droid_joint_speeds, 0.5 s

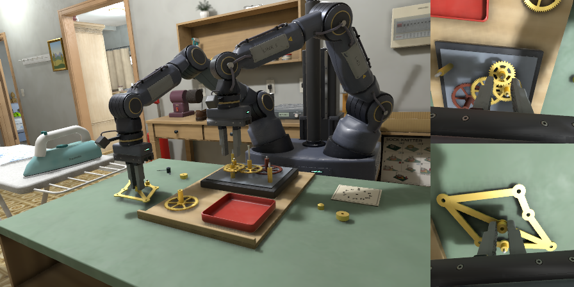R joints 10 50 1 58 -22 70 -2, 612 -331 28, 0 0 -100, -1 -100 0, 15. L joints -39 52 -1 69 -16 72 44, 484 -92 108, 0 0 -100, 0 -100 0, 26. Torso joints 484. Base. Camera 1162 298 311, -82 -53 -22, -53 85 -8

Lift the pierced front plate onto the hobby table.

[0.00, 0.00, 0.00, 0.01, 0.00, -0.01, 0.00, 1.00, 0.00, 0.01, 0.00, 0.03, 0.00, -0.05, 0.01, 0.76, 0.000, 0.000, 0.000, 0.000]
